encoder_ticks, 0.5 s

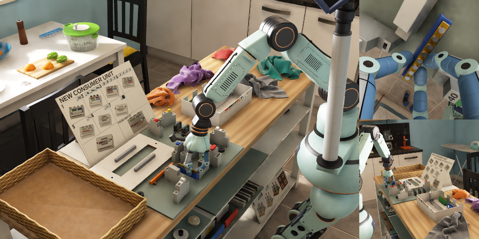R joints -52 38 96 9 31 133, 319 484 70, 0 26 -97, 1 -97 -26, 13, tips 0 -17 146, 10 8 144, -10 8 144. Torso joints 301. Base. Camera -359 1491 1074, 50 -68 -54, -81 -59 0
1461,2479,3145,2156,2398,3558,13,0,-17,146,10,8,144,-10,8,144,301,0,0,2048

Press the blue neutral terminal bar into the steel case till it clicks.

1550,2365,3182,2154,2506,3360,0,0,-8,142,4,3,141,-5,3,141,301,0,0,2048
